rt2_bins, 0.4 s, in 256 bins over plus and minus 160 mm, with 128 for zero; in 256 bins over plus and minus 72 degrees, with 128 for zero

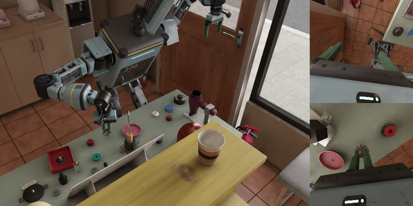R 380 -406 860, -1 0 -100, -53 -85 0, 14. L 327 425 1156, 0 0 -100, 0 -100 0, 110. Base. Camera 1335 -890 1900, -59 50 -63, 64 77 2

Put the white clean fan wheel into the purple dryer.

0 130 136 203 129 128 151 255 128 128 128 128 128 128 0 128 128 128
